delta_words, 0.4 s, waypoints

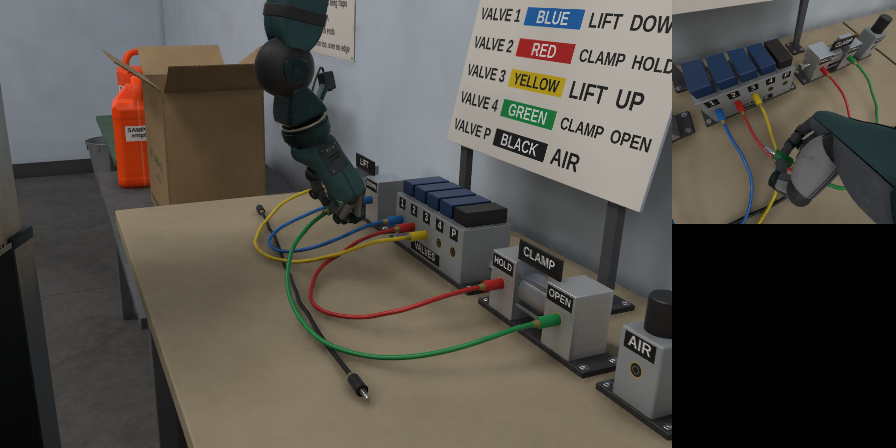R -5 313 976, -16 81 57, 72 49 -49, 1, tips 19 35 106, 19 56 108, 7 45 62. Base. Camera 406, 0 32 95, 100 -1 0

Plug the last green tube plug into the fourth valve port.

R right 80 down 13 near 14 tipaway 1 cw 23 tipleft 9 close 1t502519489i503483489m500499501
